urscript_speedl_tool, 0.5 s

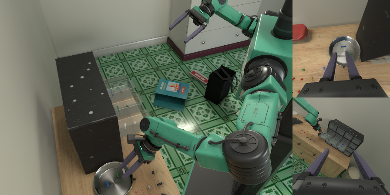R 135 496 877, -75 39 -54, -65 -29 70, 80. L -83 766 399, -60 77 -22, -35 0 94, 27. Camera 871, 0 71 71, 100 1 0

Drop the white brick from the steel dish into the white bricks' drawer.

speedl(in_tool([0.000, 0.000, 0.000, 0.00, 0.00, 0.00]), a=5) # right
rq_move(0) # right
speedl(in_tool([0.028, 0.047, -0.191, -0.04, 0.18, 0.05]), a=5) # left
rq_move(255) # left
